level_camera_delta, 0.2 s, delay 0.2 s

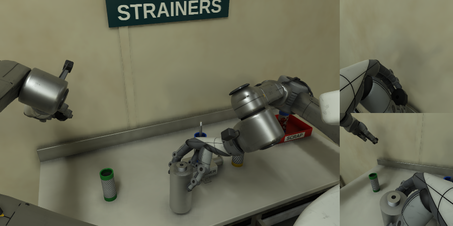R 20 467 527, -53 79 -31, -51 0 86, 51, tips 13 17 134, 26 83 135, 6 84 135, -11 43 67. L -320 356 679, 19 74 65, 96 0 -28, 32, tips 14 -25 134, 26 -73 135, 8 -73 135, -11 -47 60. Base. Camera 574, -1 47 88, 100 2 0

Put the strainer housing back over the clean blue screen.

R509414519499506500485t502532492i498483497m500483496r500501495 L501499499500500500485t500476493i498512497m499511495r500500500 B500500500
